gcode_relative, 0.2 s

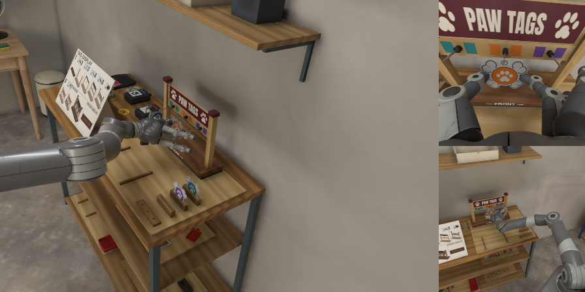R 899 -180 157, 87 -42 -25, -43 -90 1, 64, tips 0 -60 175, 30 126 155, 0 27 178, -30 122 159. Base. Camera -145 -842 937, 75 34 -57, 47 -88 10

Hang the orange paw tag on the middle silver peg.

G91 G1 X5.8 Y-2.6 Z-0.4 A0.0 B0.0 C0.0 S48.7
